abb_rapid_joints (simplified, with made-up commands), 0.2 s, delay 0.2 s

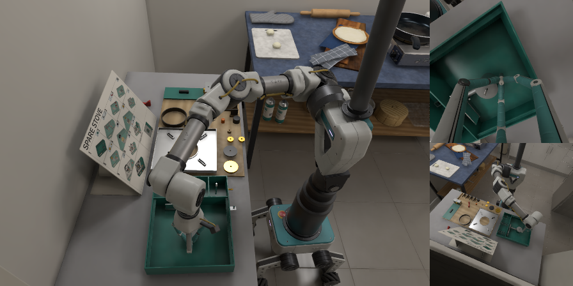R joints 116 -15 -114 52 -59 79 -147, 564 254 64, 1 0 -100, 89 46 1, 6, tips 0 -10 198, 9 5 198, -7 4 199. Torso joints 227. Base. Camera 553 634 963, -9 -66 -75, -100 9 4
MoveAbsJ [116.3,-15.4,-114.3,51.5,-59.0,78.7,-146.8], v10, fine, tool0;
g_MoveTo 5.9;
Set_thumb [0.0,-9.5,198.3];
Set_index [8.8,5.1,198.3];
Set_middle [-7.4,4.0,198.7];
Set_torso [226.7];
Set_base [0.0,0.0,0.0];

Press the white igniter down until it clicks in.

MoveAbsJ [116.5,-15.3,-114.2,51.8,-59.1,78.9,-146.7], v10, fine, tool0;
g_MoveTo 7.8;
Set_thumb [0.0,4.6,193.4];
Set_index [-10.3,-6.6,189.6];
Set_middle [12.2,-7.6,190.2];
Set_base [0.1,-0.1,0.0];
